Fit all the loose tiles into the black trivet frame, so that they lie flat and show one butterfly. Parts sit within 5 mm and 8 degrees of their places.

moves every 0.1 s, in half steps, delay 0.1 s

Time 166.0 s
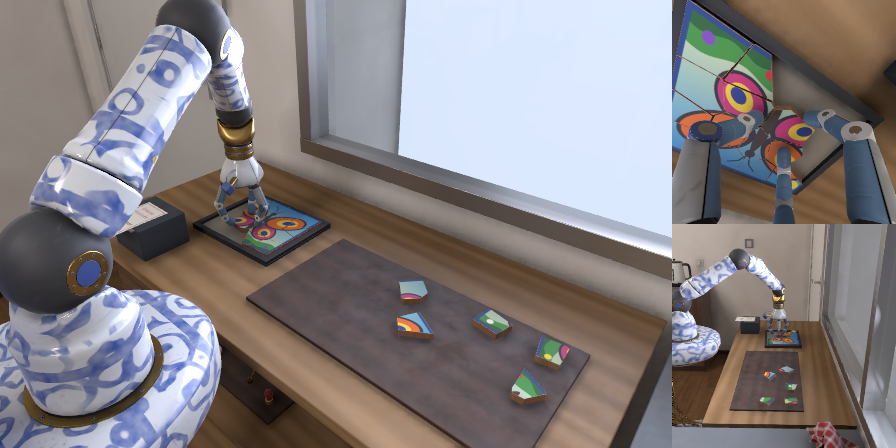C531 R450634488500600500422500563052t500465647i529517647m471517646e454527421

R512468488500502500500t500504499i494496498m505497499
R531474468500508500500t500504500i498499500m502499500
R553484447500512500500i497498499m503498499
R574494425500514500500t500500501i501500501m500500501e537466447
R589498409498518500500t500501500i499499500m502499500
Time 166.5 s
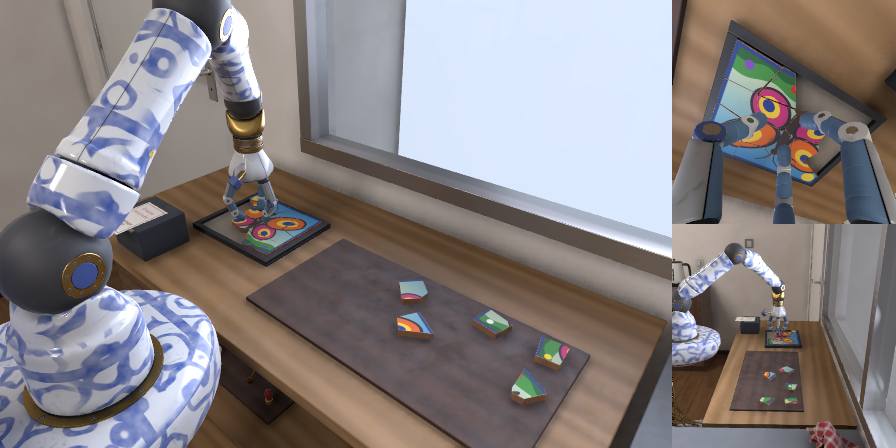C531 R458629480500600501426499567042t500470646i525514646m475515646e456521414

R596498402498520500500i501500501m499500501
R597498400500520500500t500501500
R599500400500520500500
R597500400498520500500
R597500400498518500500
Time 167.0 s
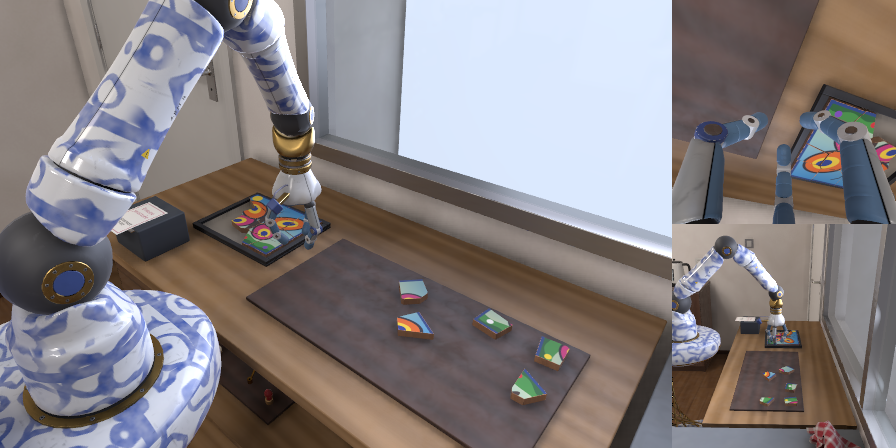C531 R487629450500600501441499581043t500470647i526514647m474514647e468511394

R599500400498518500500
R599500400498520500500
R597500400498520500500
R599500400498520500500
R599500400500520498500
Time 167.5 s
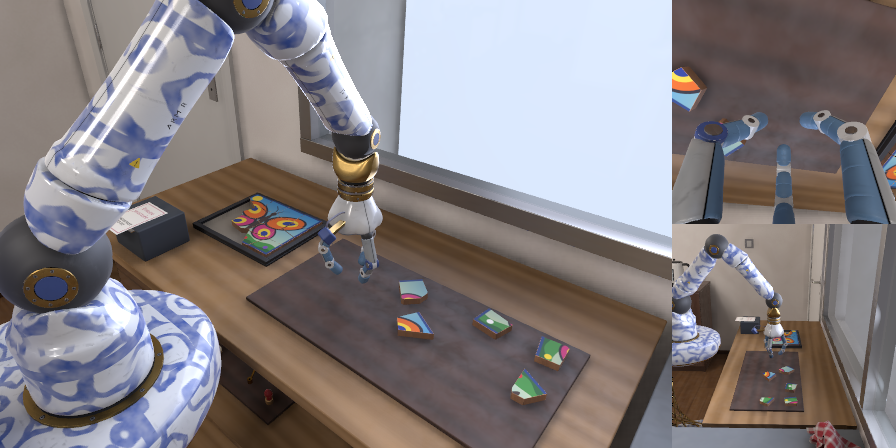C531 R513629423499600500457500590043t500470647i526514647m474514647e476510378

R599500400500520498500
R597500400498520500500
R599500400498520500500
R597500400498520498500
R597500398498520498500
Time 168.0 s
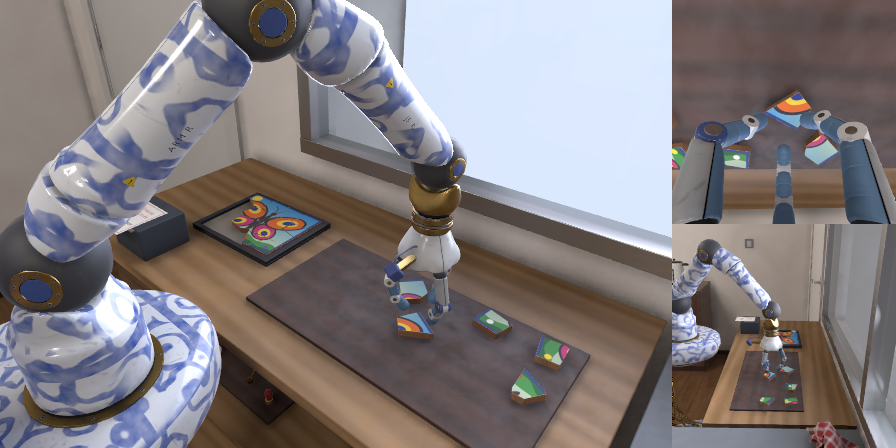C531 R537629399499600500472500596043t500470647i526514647m474514647e483514368

R596500402500520498500
R594504403500520498500
R589508409498518498500
R570514428498514500500
R550518449500510500500
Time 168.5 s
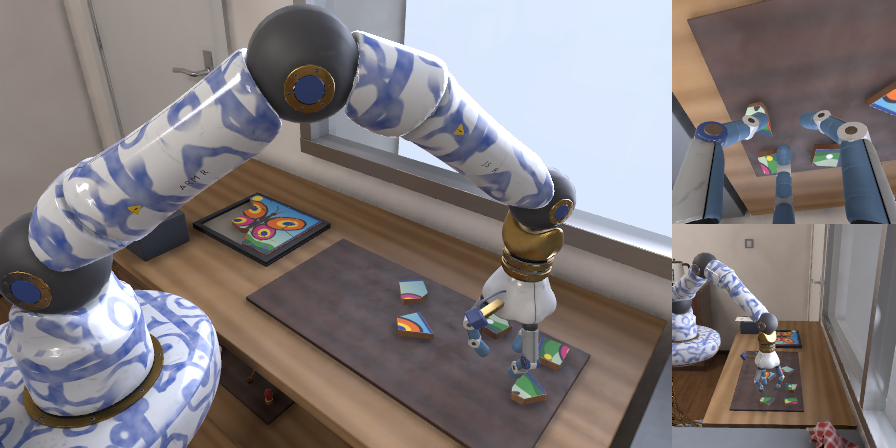C531 R562630373499600500490500599043t500470647i526514647m474514647e494525357

R526514474500506498500
R510510489
hold
hold
hold
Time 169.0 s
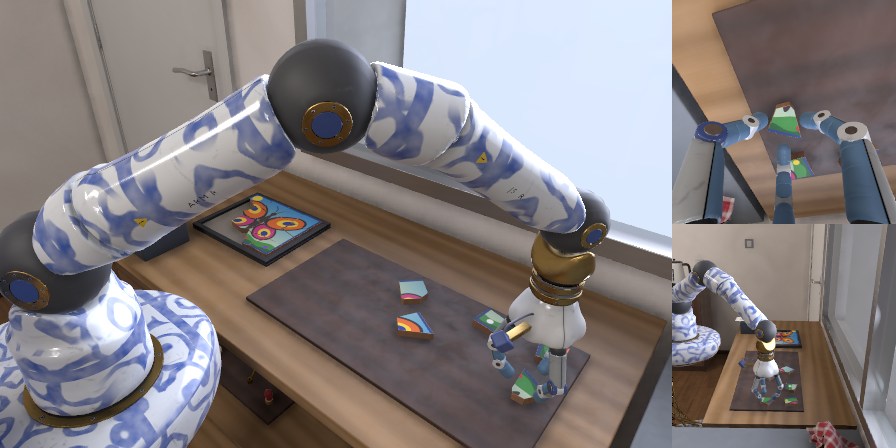C531 R567633368500600500493500600043t500470647i526514647m474514647e498531354

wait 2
R500500500
R500504500
R502510500500502500500
R502512500
R500510500
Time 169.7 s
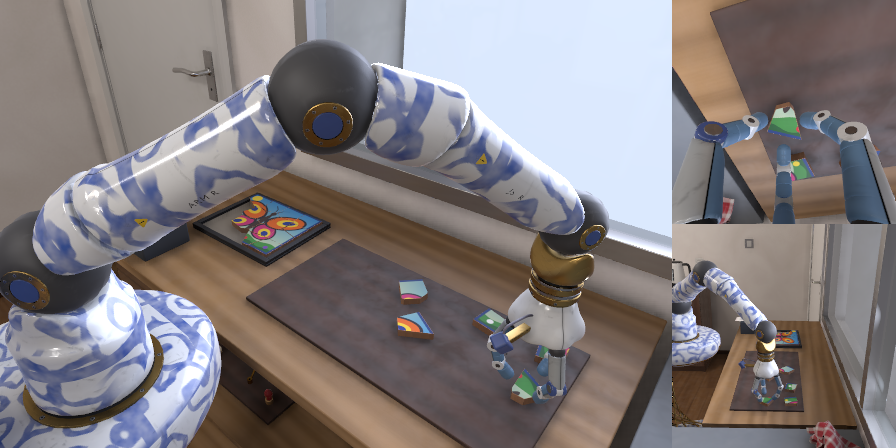C531 R567634368500600500494500600043t500470647i526514647m474514647e498531354

R498510500
R500510500t500503500i497499500m503499500
R500510500t500505500i495498500m505497500
R500510500t500505500
Rt500505500i495497500m505497500
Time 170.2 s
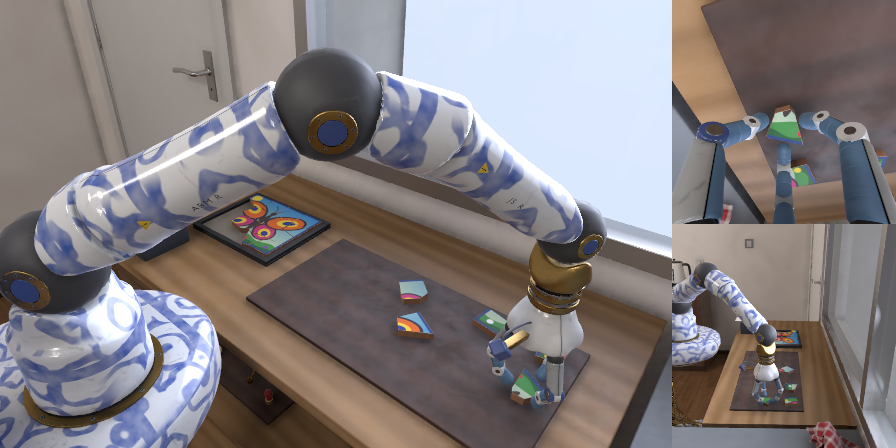C531 R567637368500600500494500600039t500473647i524514647m476514647e499533354

R500502500t500502499i497498499m503498499
Rt500503499i495497498m505497498
Rt500503498
Rm504498498
hold
R500498500
R500488500
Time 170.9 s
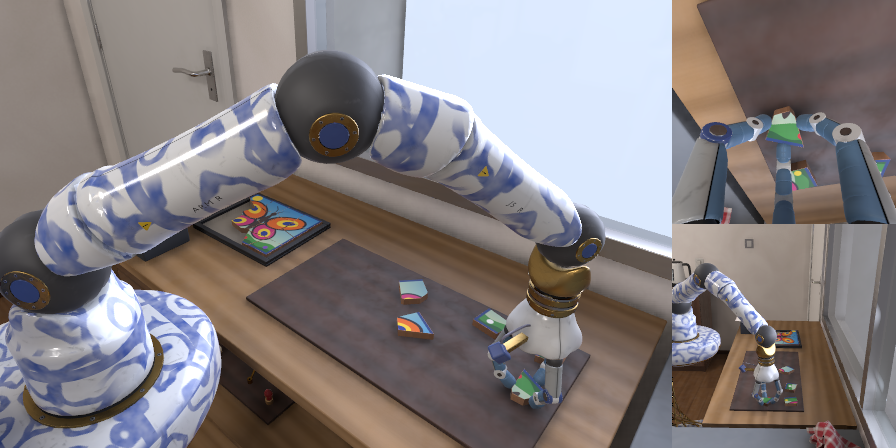C531 R567638368500600500494500600032t500475646i521512647m479511646e499533354

R500474500
R495462503500502500500
R488458510500508500500
R467466529500520500500
R446480548500532500500
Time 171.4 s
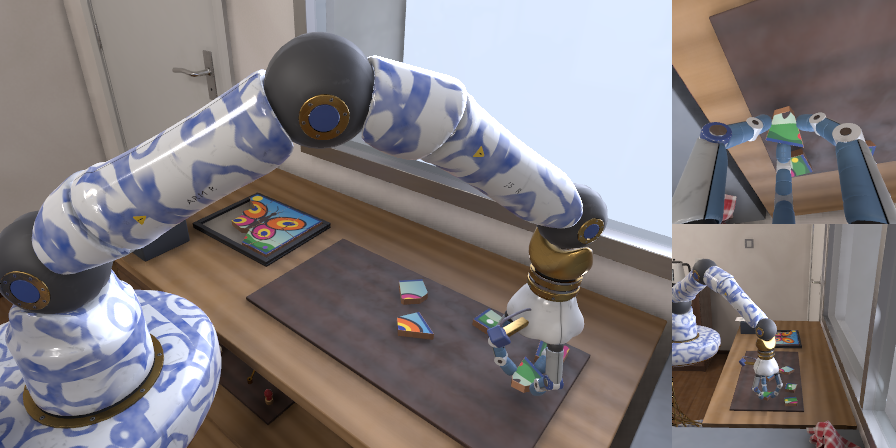C531 R566631369500600500497500600032t500476646i521512647m479511646e496529355

R424490569500546500500
R408496583500556502500
R401498588500560502500
R399498590500562502500
R399500590502564502500
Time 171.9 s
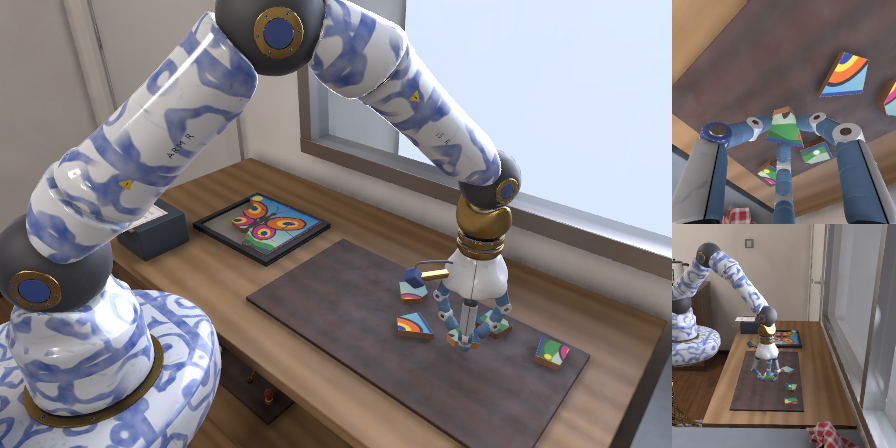C531 R545628388501600500539500592032t500476646i521512647m479511646e485515367

R399500590502564502500
R399498590500562502500
R399498590500562502500
R401500590502562502500e448484549
R401500590502564500500e448488547
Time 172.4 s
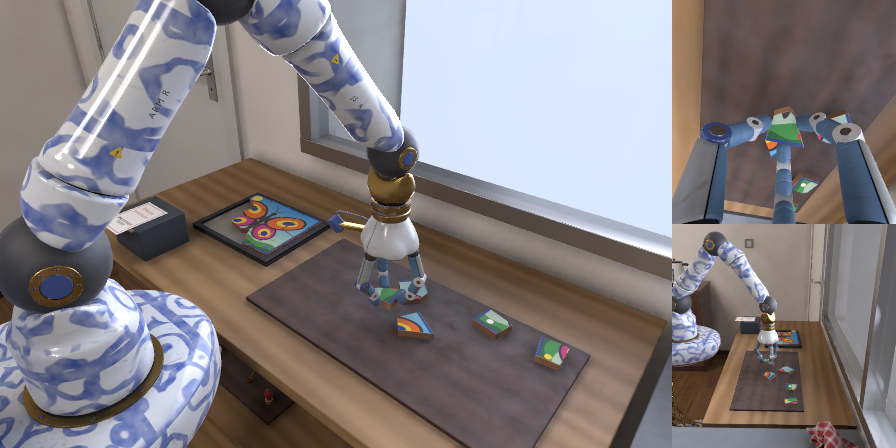C531 R515628414500600500587500550032t500476646i521512647m479511646e467507386

R401498590500564500500
R399498590500562502500
R399500590502562502500
R401500588502562500500
R401500590502564500500
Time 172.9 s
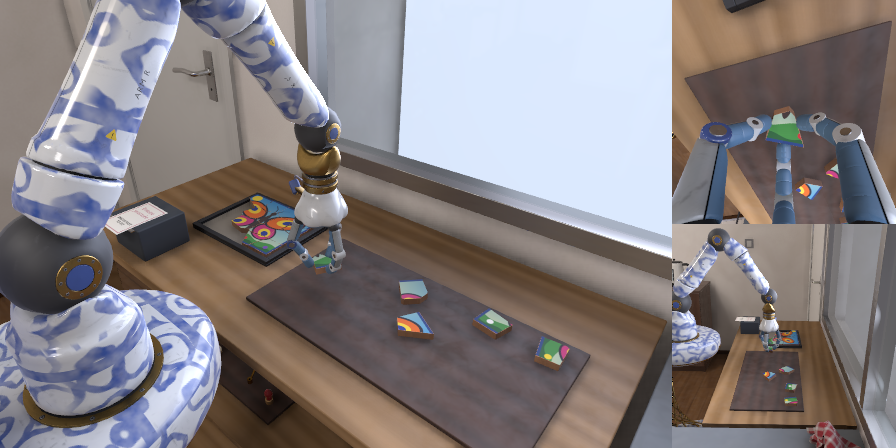C531 R491628436500600500600500499032t500476646i521512647m479511646e454505397

R399500590502564500500
R399500590500562502500
R401500588500562502500
R406506587502560500500
R410512581502558500500
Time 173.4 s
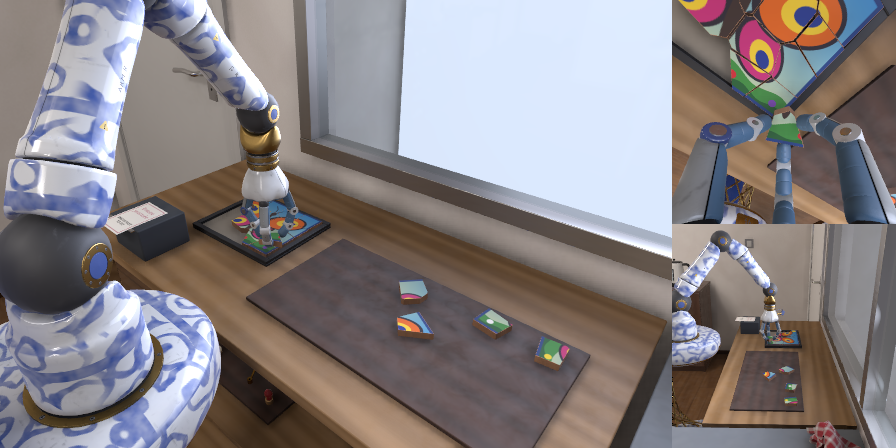C531 R461628462500600499580500440032t500476646i521512647m479511646e433511412

R427518564502546500500
R449522545502532500500
R474518524502518500500
R490514511
R498506502500502500500
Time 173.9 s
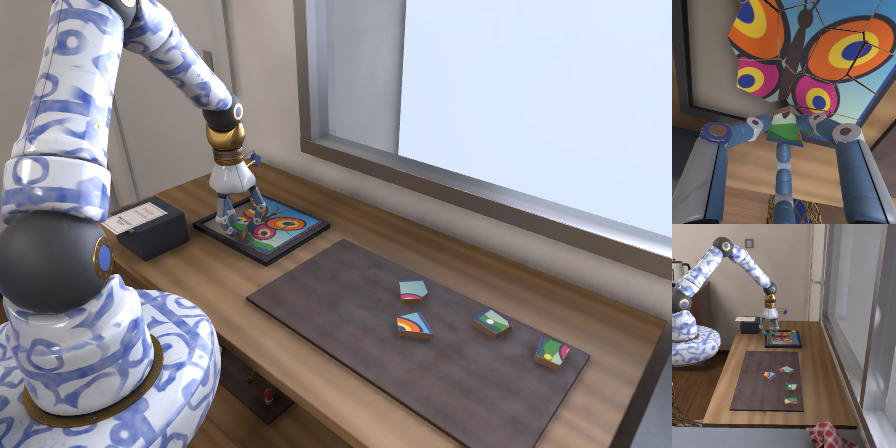C531 R447633475500600500557500418032t500476646i521512647m479511646e425517419

Ri496497498
hold
hold
hold
R498502502
R495502503
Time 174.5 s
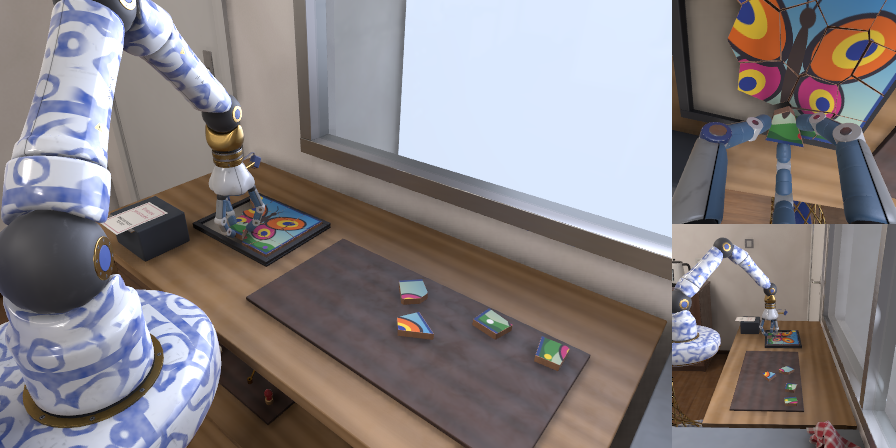C531 R447634476500600500556500417032t500475646i521512646m479511646e424517419

R493502503
R496502501
R498504502
R500508500
R502508500
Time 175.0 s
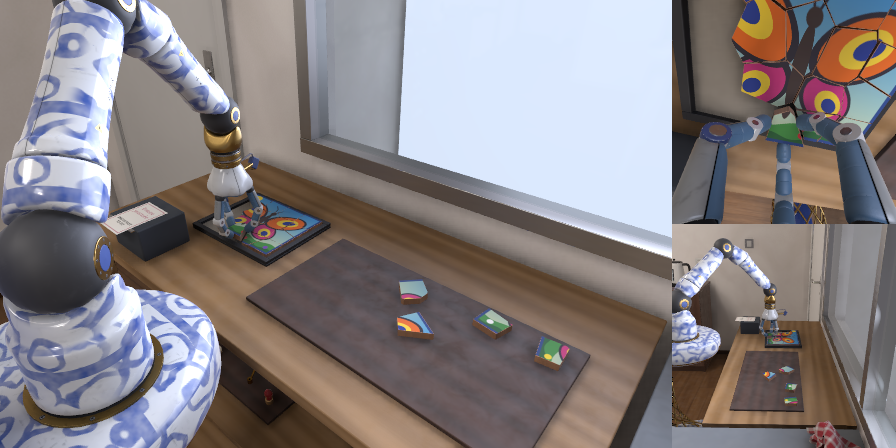C531 R445635476500600500557500418032t500475646i521512646m479511646e424518420

R502504500
R502500500502502500500
R502500500
R504500501
R502500500
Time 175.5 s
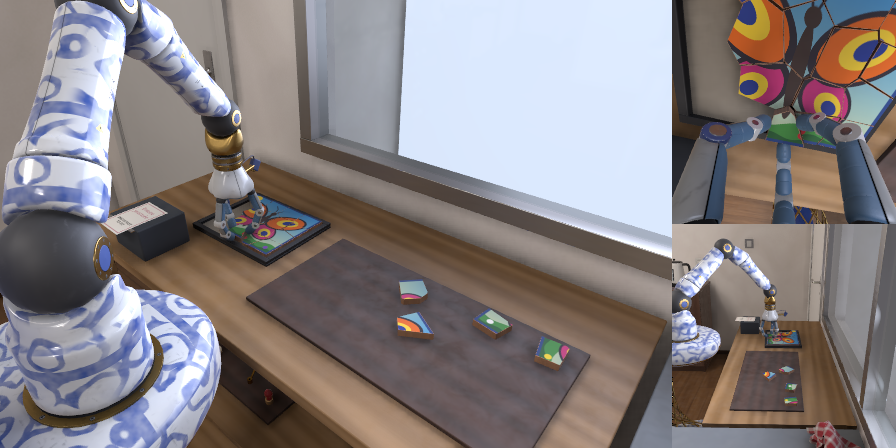C531 R446636476500600500556500417032t500475646i521512646m479511646e424519420

Rt500501500i498499499m502499499
Rt500501500i500500501m501500500
Rt500499500i501501500m499501500
Rt500498500i502501500m498501500
hold
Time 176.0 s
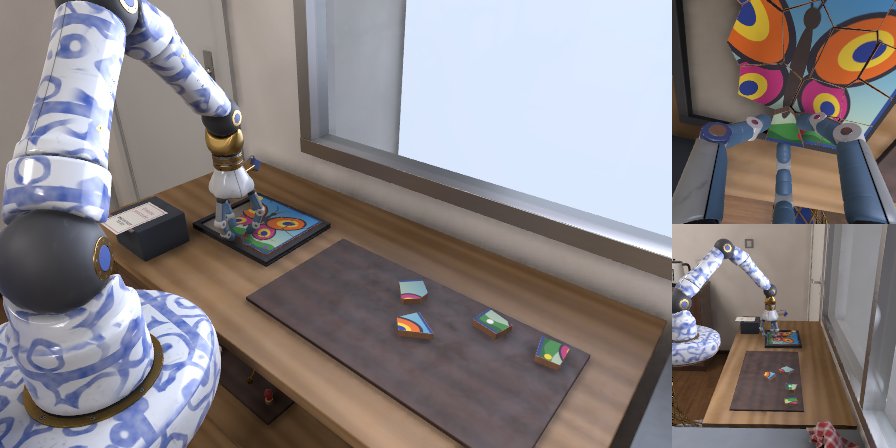C531 R446636476500600500556500417034t500474646i522512646m478512647e424519420

hold
Rt500501500
Rt500501500
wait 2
R500492500
R500482500t500498500i503502501m498501500
R505472497t500493500i507504500m494504500
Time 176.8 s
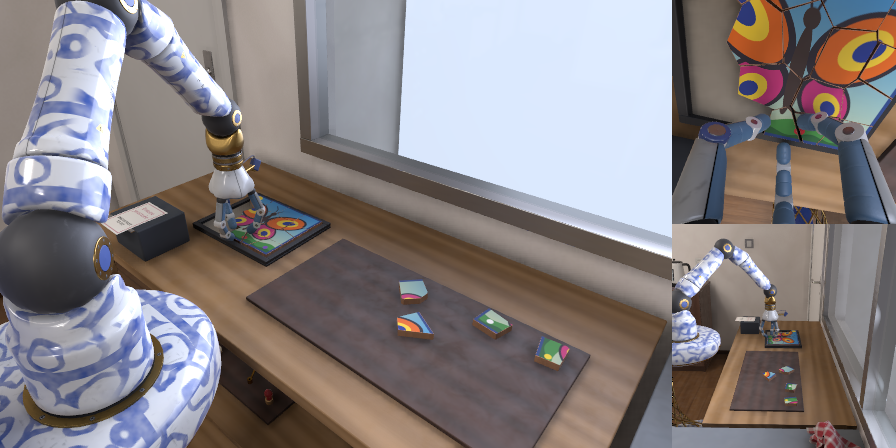C531 R446635476500600500556500417036t500474646i523513646m477513646e424518420

R512470490t500493500i506504500m494504500
R533476473
R554486454
R575492435t500499500m499501500
R589498423498500500500
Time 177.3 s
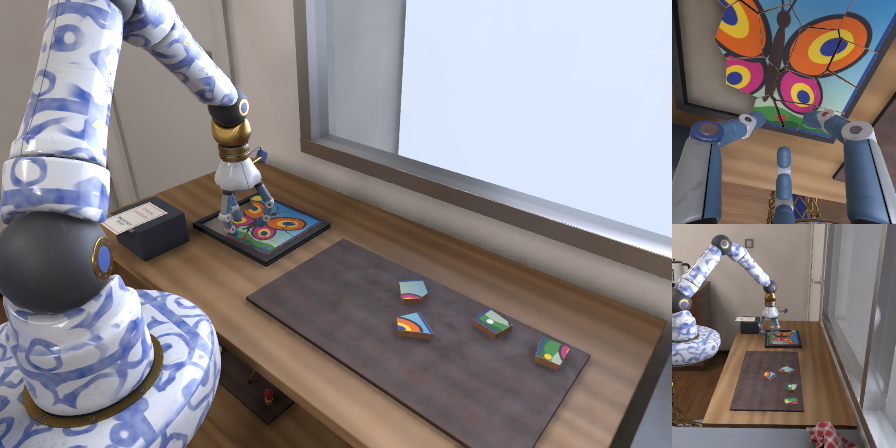C531 R453629471500600501556501417050t500467646i529517646m471516646e427513415

R594500415
R596498416
R596498416
R596500416498502500500
R596500416
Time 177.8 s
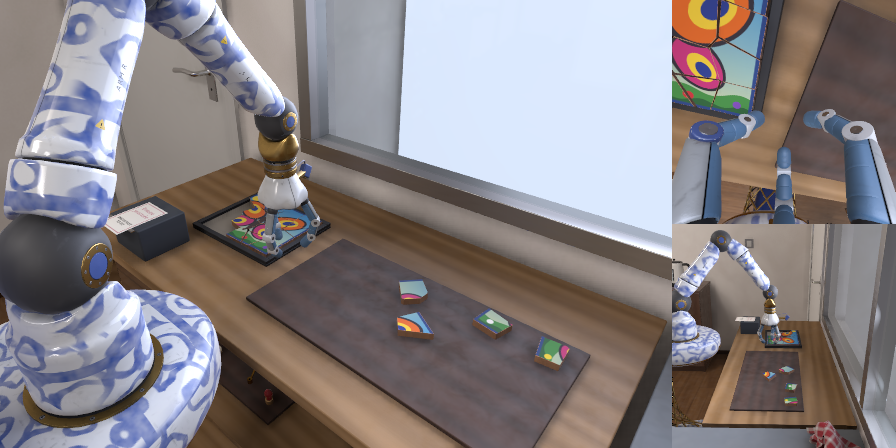C531 R478629449500600501556501417051t500466646i529517646m471517647e441508407

R596500414
R598500414
R598500416
R596498416
R594500415
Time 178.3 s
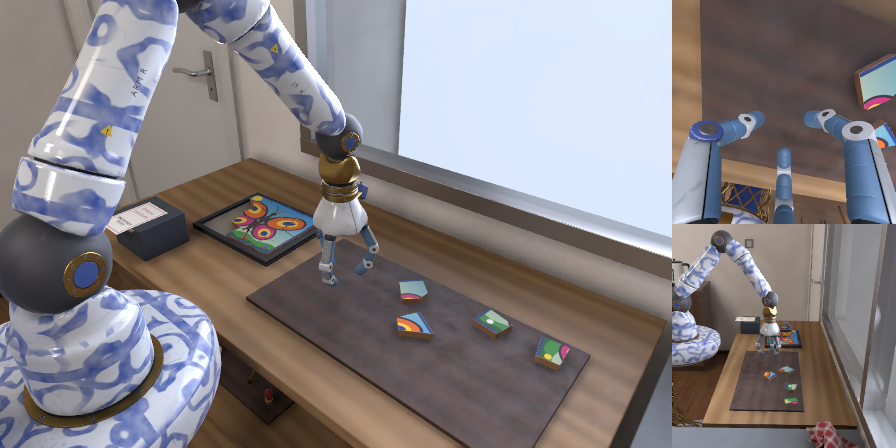C531 R504629426499600500555501417051t500466646i529517646m471517647e456508399

R594504417
R587510422500502500500
R570514438
R549516457
R526514478498500498500
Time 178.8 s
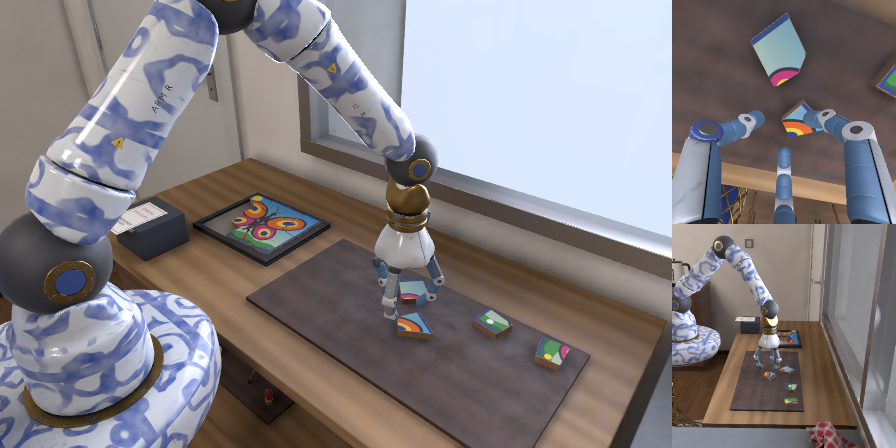C531 R529631404499600501554501416051t500466646i529517646m471517647e473514392

R509510491
R502506498
hold
hold
hold
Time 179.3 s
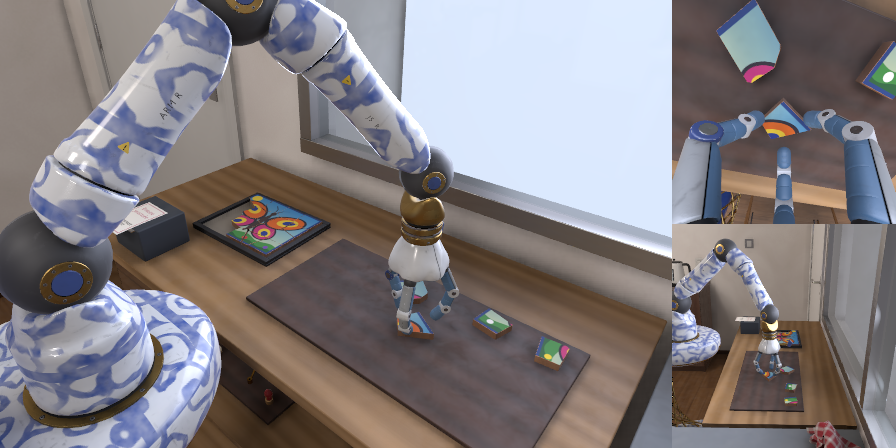C531 R531633402500600500554500416051t500466646i529517646m471517647e474515392

hold
R500502500
R500506502
R500510502
R499510504
R500510502e507504495
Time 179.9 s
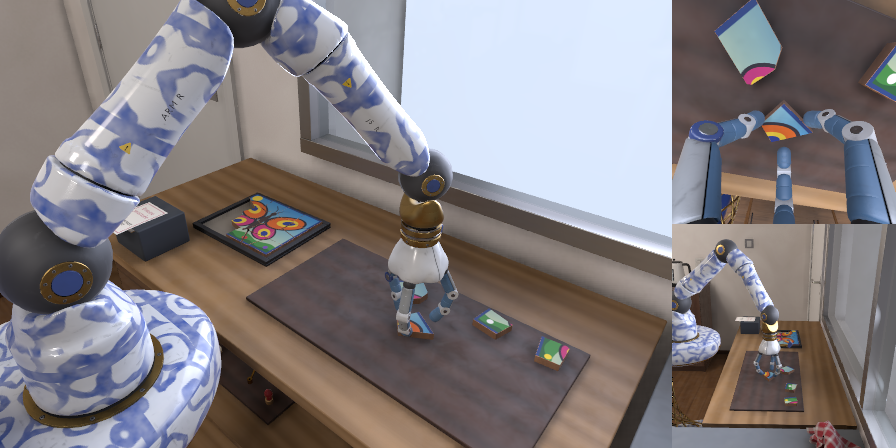C531 R531635403500600500554500416051t500466646i529517646m471517647e474515392

R500512502
R500512498t500505500i497498500m504498500
R500510500
R500508500i497498500m504498500
Rt500504500i497498500m504497500
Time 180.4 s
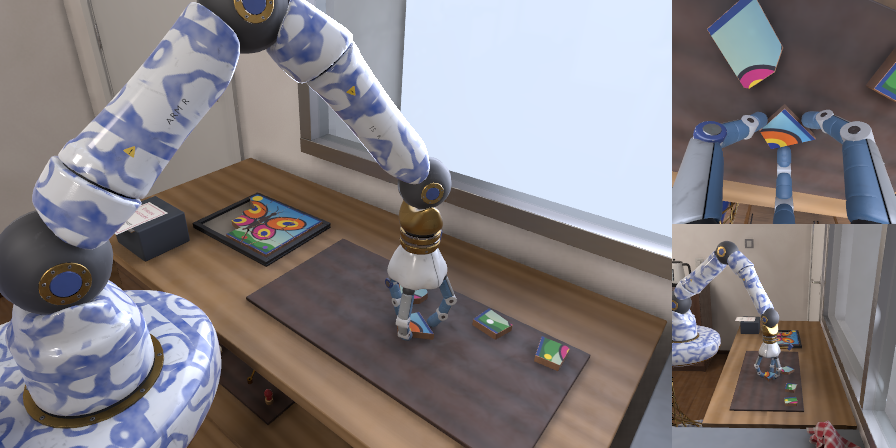C531 R531638403500600500554500416044t500471646i526515646m474515647e476517392

Rt500499500i497498500m500499500
Rt500501500i499499500m500499500
Rt500504499i497498499m505497498
hold
Rt500505499i496498499m506497498
R500492500
R500480500
R498468502500498500500m505496499
R493458507500496500500
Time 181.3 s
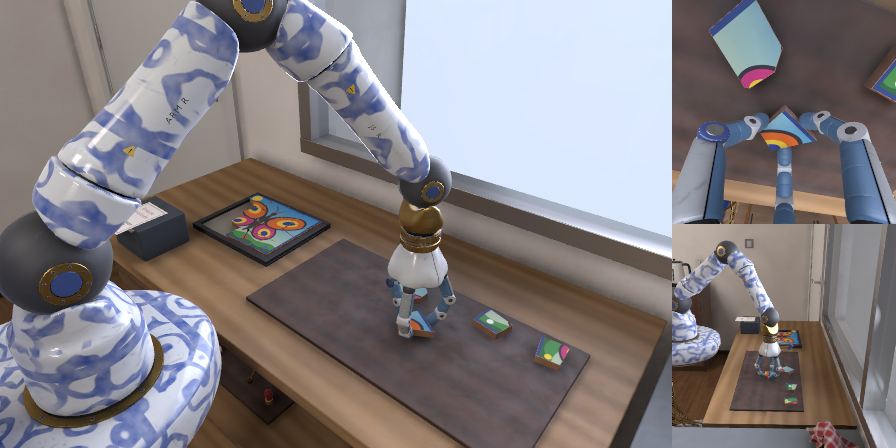C531 R531636403500600500554500416041t500472647i525514646m475515646e475516392

R480460523500486500500
R462474547500472500500
R442486572500460500500
R427494592500448500500
R415498602500440502500
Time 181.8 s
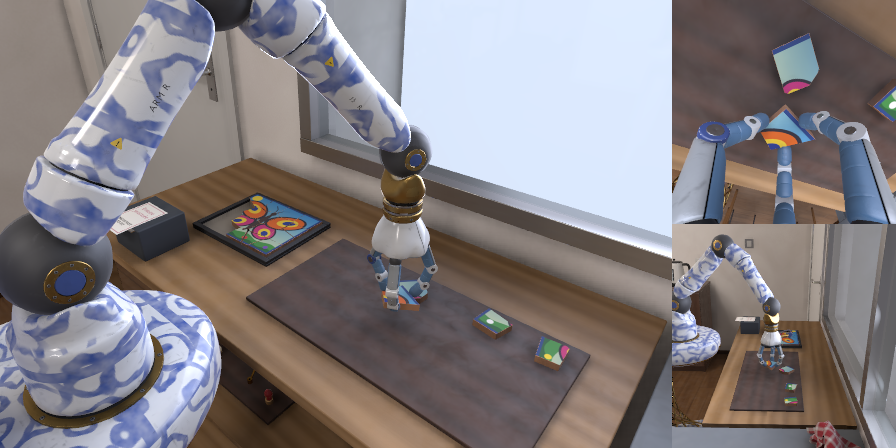C531 R521628415501600500573500432039t500472647i522513646m476515647e465510394

R412500610500438502500
R410500609500438500500m503495498
R410500609500436500500
R412498608502436502500
R412500608502438502500
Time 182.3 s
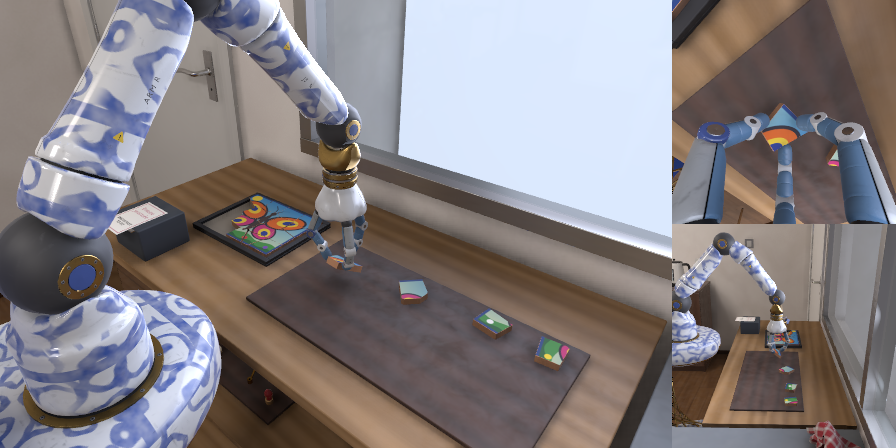C531 R500628441501600499598499478038t500472647i521512645m476515647e457510401

R412500608502438500500
R412500610502438500500
R412500608500438500500
R412500608500438500500
R410500608502438502500
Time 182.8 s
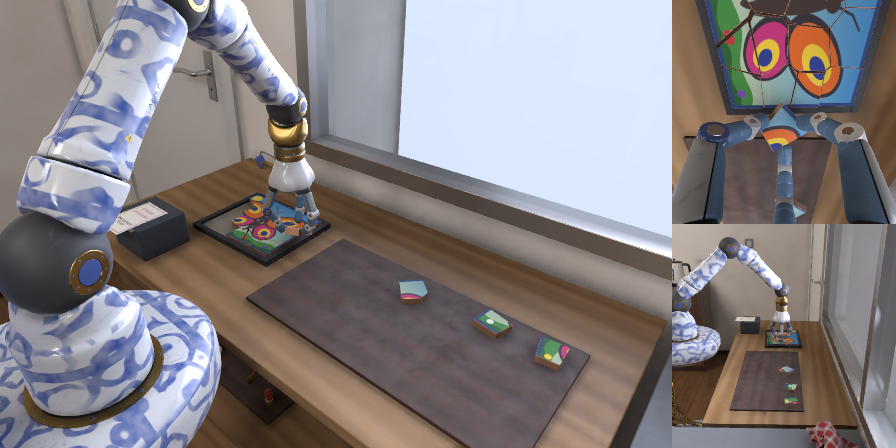C531 R474628473501600499591500542038t500472647i521512645m476515647e448518415

R412500608502438502500
R415502606502438500500
R415508602502440500500
R428514588502450500500
R447520567502462500500
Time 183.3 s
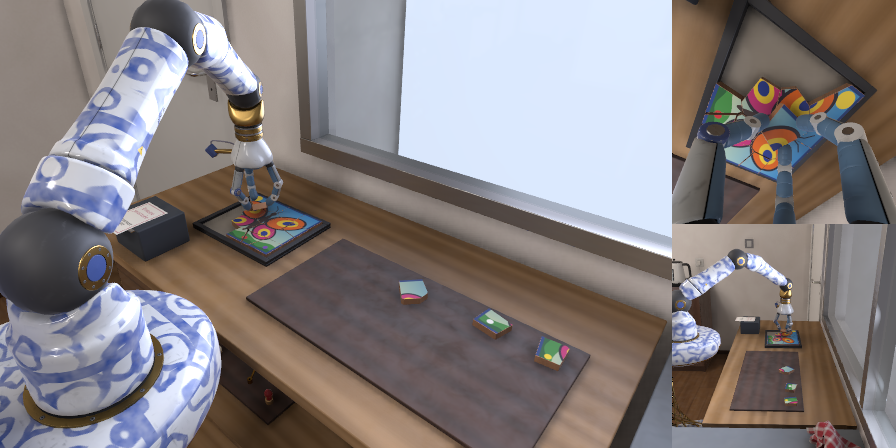C531 R450629501500600499554501584038t500472647i521512645m476515647e441535430

R467522541502476500500
R485518520502488500500
R495510507
R500504502
Rm502495499
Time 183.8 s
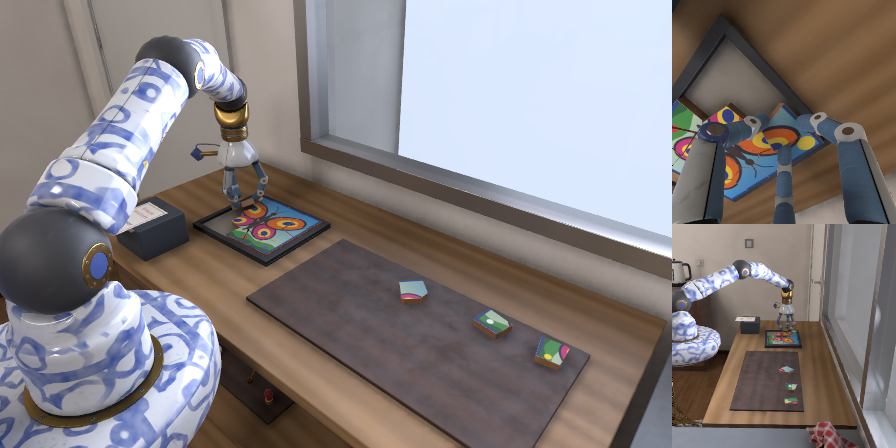C531 R444633510500600500540500592037t500472647i521512645m476515646e439543434

hold
hold
hold
hold
R500502500
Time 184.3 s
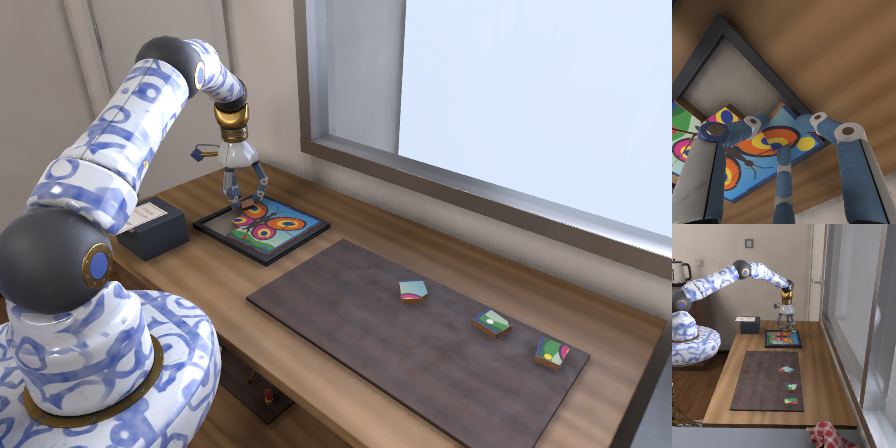C531 R444634509500600500540500592038t500472647i521512645m476514647e439543434

R500504500
R500506500
R500506500
R500506500
R500504500
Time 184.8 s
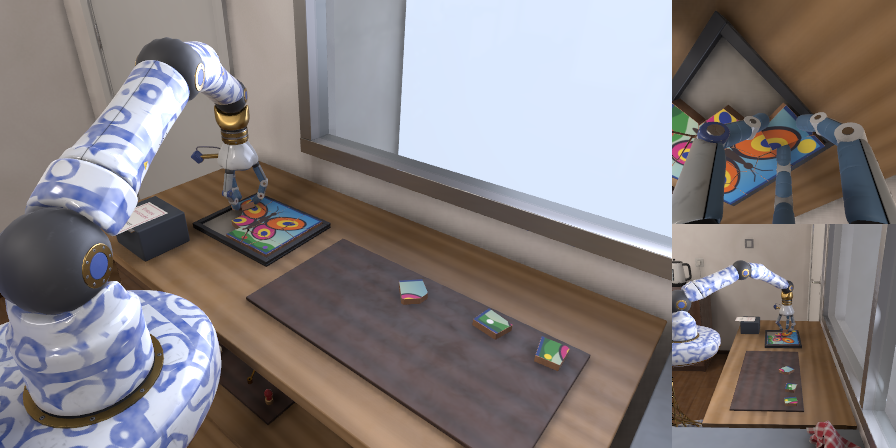C531 R444635509500600500540500592038t500472647i521512645m475514647e439543434

R500502500
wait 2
Rt500502499m502498499
Rt500501500m501500500
Rt500499500i501501500m499501500
Rt500498500i502501500m498501500
Rt500498500i503502500m497501500
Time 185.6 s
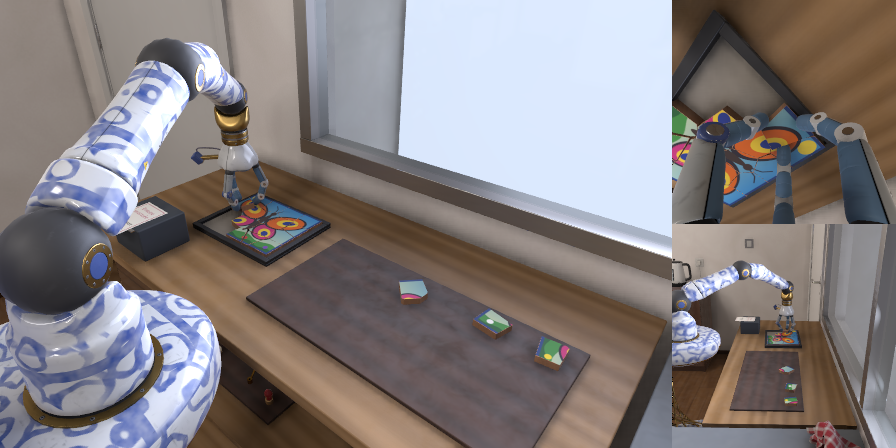C531 R444635509500600500540500592039t500471647i522513645m475514647e439544434

Rt500497500i503502500m497501500
Rm497502500
hold
Rm498501500
hold
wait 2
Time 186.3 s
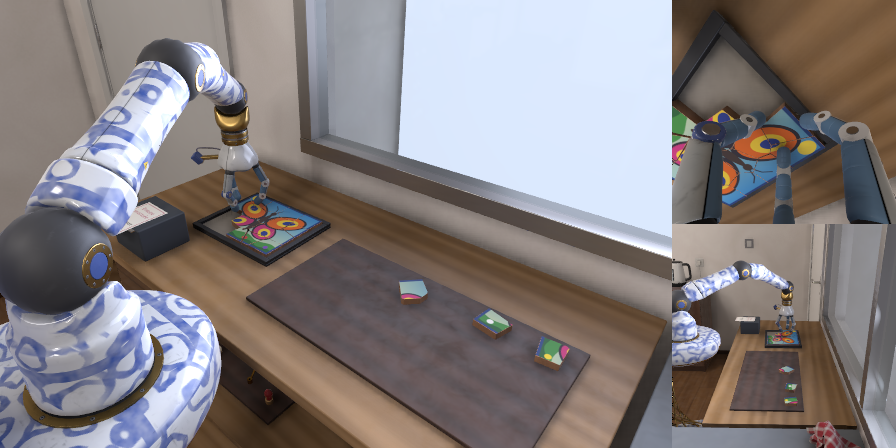C531 R444636510500600500540500592047t500468647i525515645m471516646e439544434

R500492500
R500482498t500498499i503501500m497502500
R505474495t500498500i504502501m499501501
R514472488500498500500t500498500m500501500
R535476471500494500500m501500500
R557486448500490500500
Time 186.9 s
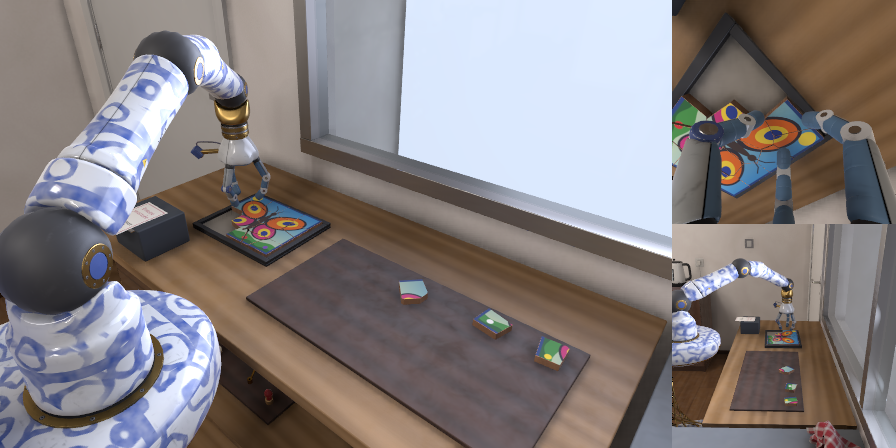C531 R446630508500600500539500592052t500466647i528516646m470517647e441538431

R580492427500486500500i501501500
R594496413500484500500
R602498406500482500500
R604498405498482500500
R606498403498482500500
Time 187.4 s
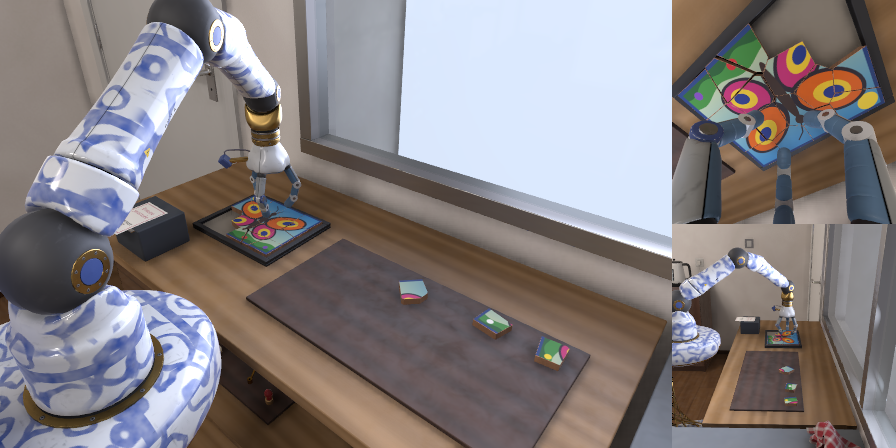C531 R467629489500600501527499596053t500466647i529517646m470517647e452525420

R606500405498482500500
R606500405498482500500
R606498405498482500500
R606498405498482500500
R606500405500484500500e554496438
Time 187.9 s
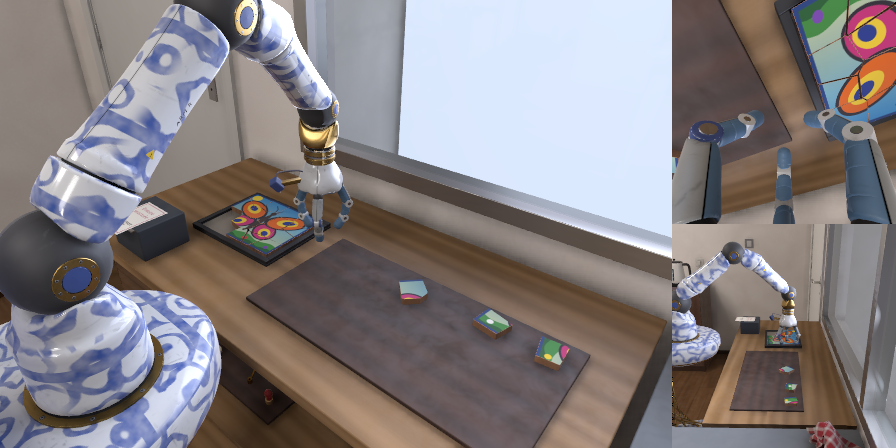C531 R498629461500600500509500600053t500466647i529517646m470517647e470518401

R604500405500484500500
R606500403498482498500
R606500405498482498500
R606500405500482500500
R606500405500482500500
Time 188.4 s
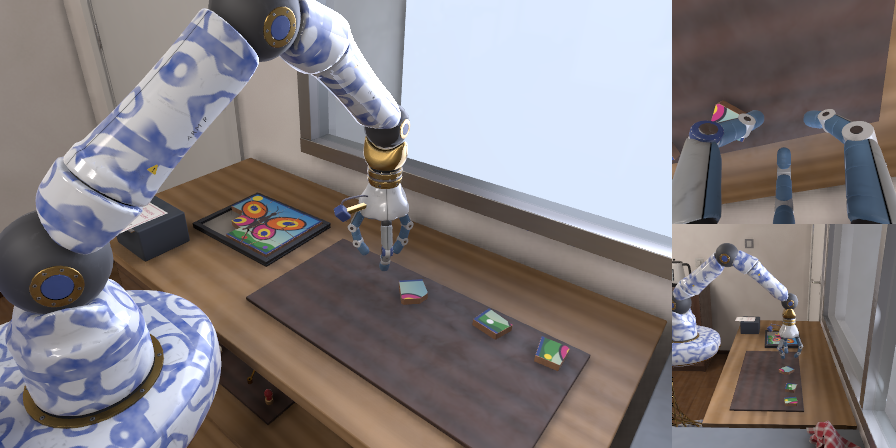C531 R527629435500600500493500600053t500466647i529517646m470517647e483520385

R606500405498482498500
R606500405498482498500
R604500405500482498500
R604500405500484498500
R604502405498484500500
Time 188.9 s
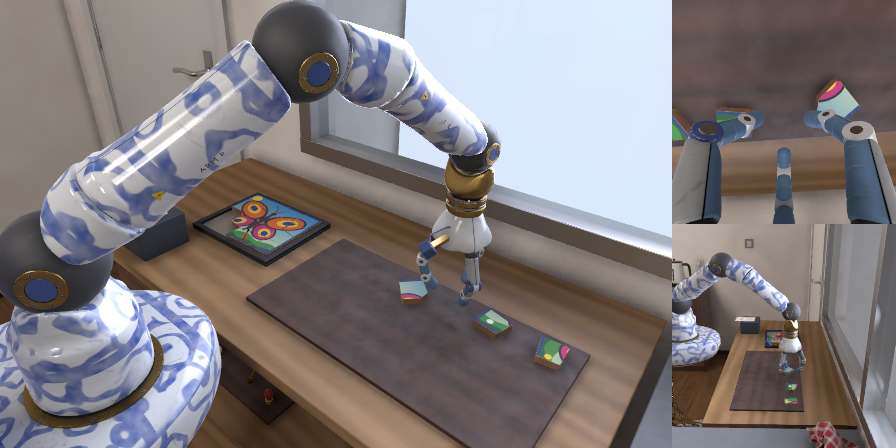C531 R555629409500600500476499597053t500466647i529517646m470517647e495530371

R602506406498484500500
R596510414500484498500
R578512431500486498500
R554514452498490498500
R528514474
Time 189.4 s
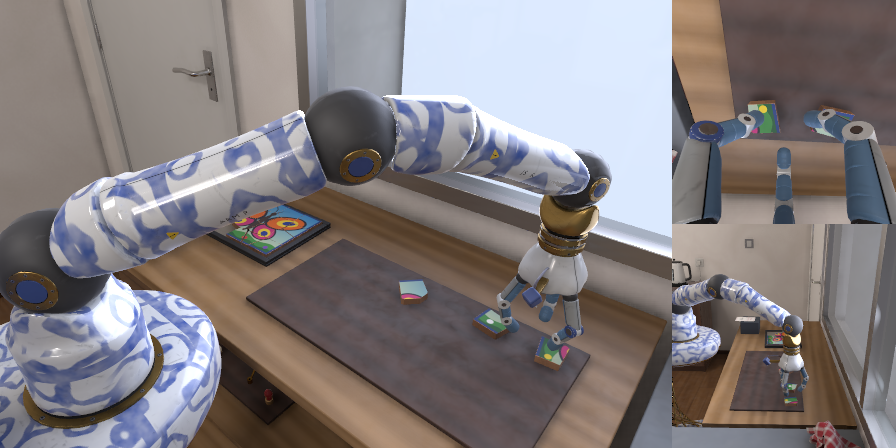C531 R579631387499600500462499593053t500466647i529517646m470517647e505549364

R512510490
hold
hold
R500500502
hold
